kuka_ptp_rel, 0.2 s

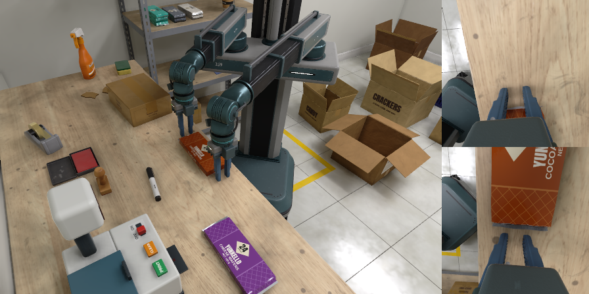R joints 7 54 54 -1 -91 -52, 550 -238 15, -2 -2 -100, 70 -71 0, 22. L joints -19 136 182 -1 -89 64, 734 -61 15, 2 2 -100, 71 -70 0, 22. Torso joints 665. Camera 1375 73 692, -74 -16 -65, -22 98 1

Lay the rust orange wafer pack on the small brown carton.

R: PTP_REL {A1 -0.58, A2 2.2, A3 2.2, A4 0.02, A5 -0.02, A6 0.58}
L: PTP_REL {A1 -0.47, A2 -1.2, A3 -1.2, A4 0.00, A5 -0.02, A6 0.47}
